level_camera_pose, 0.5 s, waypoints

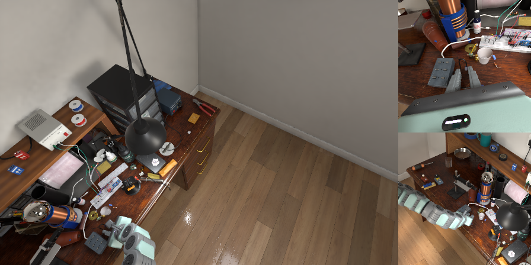R -416 957 63, -73 67 15, 21 0 98, 22. Base. Camera 979, 0 86 51, 100 0 0
R396739266427567515521500598022 B500500500

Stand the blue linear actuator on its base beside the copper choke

R400735262427566516521501598022
